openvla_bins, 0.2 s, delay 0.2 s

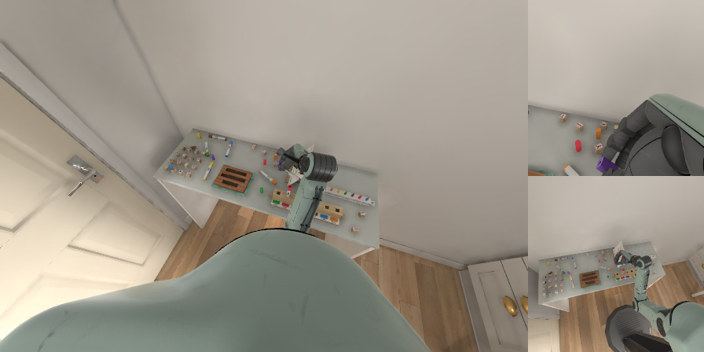R 77 -45 713, -46 35 82, 42 -73 54, 9, tips 19 40 149, 31 68 150, 8 68 150, -13 52 68. Base. Head 13 55. Camera 747, 0 -57 -82

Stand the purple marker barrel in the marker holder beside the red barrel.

144 141 121 141 102 142 0 128 128 128 128 128 128 128 128 128 128 128 128 128 128 128 128 128
